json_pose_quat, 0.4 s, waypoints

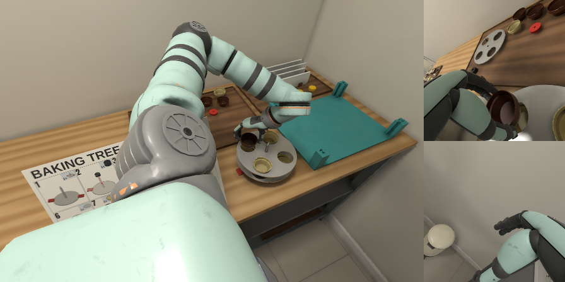R 402 -541 384, 0 0 -100, 100 0 0, 81, tips 13 -10 103, 18 89 104, 3 90 105. L 310 437 112, 0 0 -100, 75 -66 0, 52, tips 13 -7 105, 18 -71 106, 3 -72 105. Base. Head 67 48. Camera 36 72 610, 24 61 -75, 92 -39 -3
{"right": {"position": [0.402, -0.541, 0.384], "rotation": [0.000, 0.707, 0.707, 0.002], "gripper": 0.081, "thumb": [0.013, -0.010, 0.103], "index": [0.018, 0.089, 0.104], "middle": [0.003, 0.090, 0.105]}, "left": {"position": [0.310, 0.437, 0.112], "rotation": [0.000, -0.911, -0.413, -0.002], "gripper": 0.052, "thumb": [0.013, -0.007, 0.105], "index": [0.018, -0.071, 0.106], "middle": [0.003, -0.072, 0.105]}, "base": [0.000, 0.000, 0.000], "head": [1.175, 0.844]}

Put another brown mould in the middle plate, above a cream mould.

{"right": {"position": [0.402, -0.542, 0.383]}, "left": {"position": [0.311, 0.436, 0.101], "rotation": [-0.009, -0.911, -0.413, 0.008], "gripper": 0.037, "thumb": [0.013, -0.013, 0.105], "index": [0.018, -0.067, 0.106], "middle": [0.003, -0.068, 0.105]}}
